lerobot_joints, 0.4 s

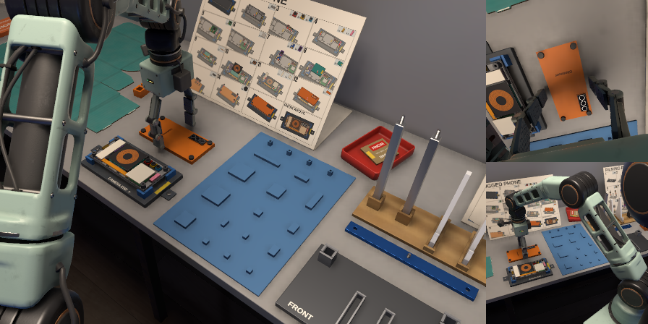R joints -12 41 1 81 0 58 120, 596 127 34, 0 0 -100, 96 -28 0, 90. Torso joints 346. Base. Camera -87 -291 671, 68 25 -68, 36 -93 1
{"j1.pos": -12.4, "j2.pos": 41.2, "j3.pos": 0.5, "j4.pos": 80.6, "j5.pos": -0.5, "j6.pos": 58.0, "j7.pos": 119.5, "grip.pos": 65, "t1.pos": 346.3, "forward.pos": 0.0, "left.pos": 0.0, "turn_left.pos": 0.0}

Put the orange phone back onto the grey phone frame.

{"j1.pos": -12.2, "j2.pos": 42.4, "j3.pos": 0.5, "j4.pos": 80.6, "j5.pos": -0.3, "j6.pos": 57.0, "j7.pos": 119.3, "grip.pos": 65, "t1.pos": 346.3, "forward.pos": 0.0, "left.pos": 0.1, "turn_left.pos": 0.0}
